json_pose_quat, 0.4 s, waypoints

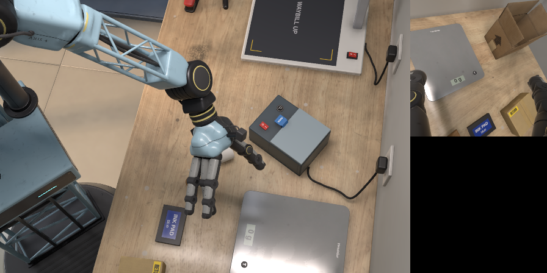R 431 531 310, 70 -7 -71, 25 -91 33, 152, tips 0 -93 176, 30 125 157, 0 90 178, -30 125 157. Camera 831 320 1582, -39 16 -91, 55 83 -9
{"arm": {"position": [0.431, 0.531, 0.310], "rotation": [0.110, 0.907, 0.180, 0.364], "gripper": 0.152, "thumb": [0.000, -0.093, 0.176], "index": [0.030, 0.125, 0.157], "middle": [0.000, 0.090, 0.178], "ring": [-0.030, 0.125, 0.157]}}

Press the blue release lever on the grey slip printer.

{"arm": {"position": [0.334, 0.629, 0.255], "rotation": [0.037, 0.905, 0.148, 0.396], "thumb": [0.000, -0.092, 0.176]}}
